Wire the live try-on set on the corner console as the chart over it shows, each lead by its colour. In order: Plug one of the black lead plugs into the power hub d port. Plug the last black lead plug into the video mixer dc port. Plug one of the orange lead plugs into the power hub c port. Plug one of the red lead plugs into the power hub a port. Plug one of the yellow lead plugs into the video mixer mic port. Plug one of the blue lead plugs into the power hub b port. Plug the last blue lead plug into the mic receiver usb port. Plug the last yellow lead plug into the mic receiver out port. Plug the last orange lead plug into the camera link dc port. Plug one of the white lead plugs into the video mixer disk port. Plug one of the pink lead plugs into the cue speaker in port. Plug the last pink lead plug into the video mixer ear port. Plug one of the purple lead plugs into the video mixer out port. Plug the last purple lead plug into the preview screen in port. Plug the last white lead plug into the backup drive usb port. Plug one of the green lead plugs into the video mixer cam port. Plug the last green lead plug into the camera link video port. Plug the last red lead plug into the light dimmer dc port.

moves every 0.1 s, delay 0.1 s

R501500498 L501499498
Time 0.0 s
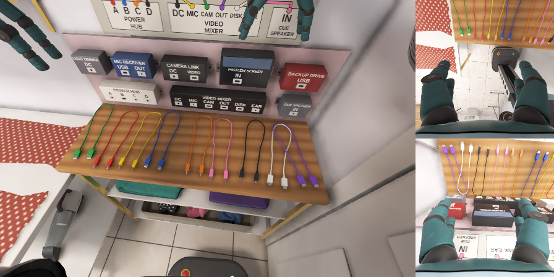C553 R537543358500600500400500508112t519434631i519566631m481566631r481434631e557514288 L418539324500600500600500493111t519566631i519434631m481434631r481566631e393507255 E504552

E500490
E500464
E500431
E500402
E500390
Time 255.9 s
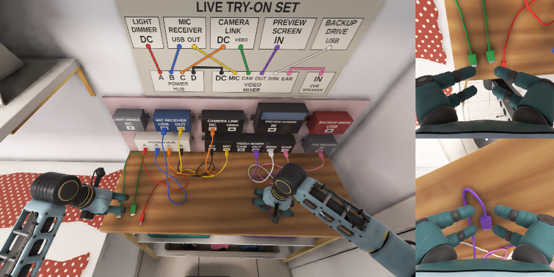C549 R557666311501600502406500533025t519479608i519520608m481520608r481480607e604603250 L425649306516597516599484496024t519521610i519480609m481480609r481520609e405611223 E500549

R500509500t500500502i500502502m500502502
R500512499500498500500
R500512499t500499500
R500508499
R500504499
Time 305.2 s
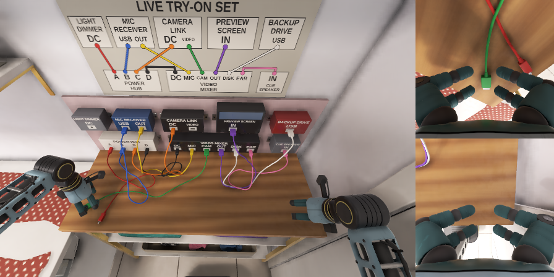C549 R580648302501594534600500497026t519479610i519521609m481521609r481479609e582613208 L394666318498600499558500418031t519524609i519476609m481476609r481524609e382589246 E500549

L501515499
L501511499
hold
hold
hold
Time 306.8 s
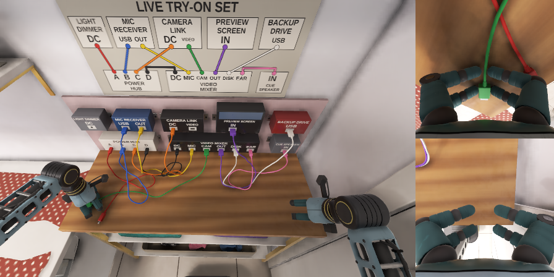C549 R579648302501594535600500497026t519479610i519521609m481521609r481479609e582613208 L394671318498600499559500419006t519510609i519488609m481482609r481517609e384592246 E500549

L500495499t500495500i500505500
L501491499t500495500i500505500
L502487498500501500500t500499499i500502499m500501499r500499499
L505479494500505500500t500495496i500508494m500508496r500492496
L511472489500510500500t500491491i500514488m500514491r500486491
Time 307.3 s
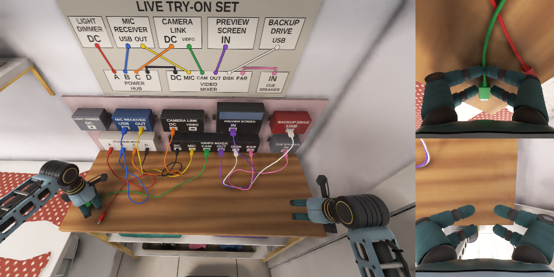C549 R580648302501594534600500497026t519479610i519521609m481521609r481479609e582613208 L394669317498600499559500419000t519507611i519491611m481482609r481517609e384591246 E500549

L524472479500516500500t500489490i500517485m500517488r500484488
L539476470500521500500r500485489
L551483468499525500500i500515488m500515489
L558486471499527500500t500491493i500513489
L561488478499528500500
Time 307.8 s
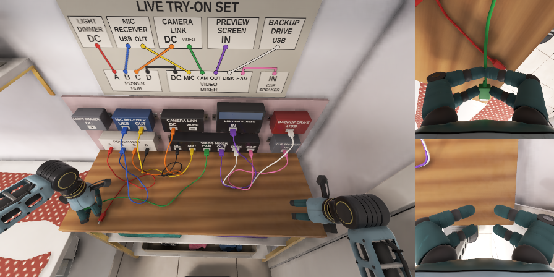C549 R580648302501594535600500497026t519479610i519521609m481521609r481479609e582613208 L405659309497600500539501408000t519505608i519494608m481485608r481515608e379582241 E500549

L561488484499528500500
L561487489499529500500
L560486493499529500500
L559485496500530500500
L558484498501530500500
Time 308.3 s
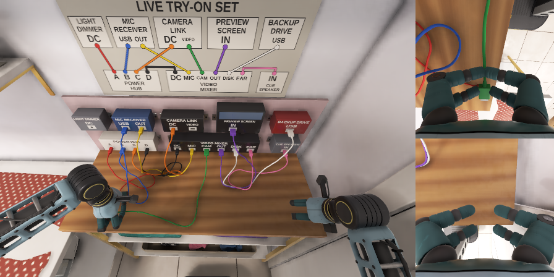C549 R580648302501594534600500497026t519479610i519521609m481521609r481479609e582613208 L429654302497600500500500400000t519505608i519494608m481485608r481515608e382589244 E500549

L557483500503530501500
L555482501506530501500
L554481503509530501500
L552480505510531502500
L551479507511531503500
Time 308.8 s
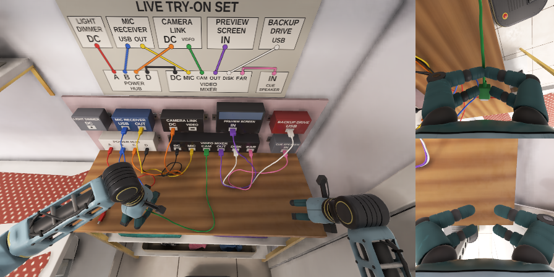C549 R579648302501594534600500497026t519479610i519521609m481521609r481479609e581613208 L453647302496600507457505410000t519505608i519494608m481485608r481515608e393600254 E500549

L550478509510530504500
L548477512510530505500
L546475516510529505500
L542473521511529506500
L538471527510528506500
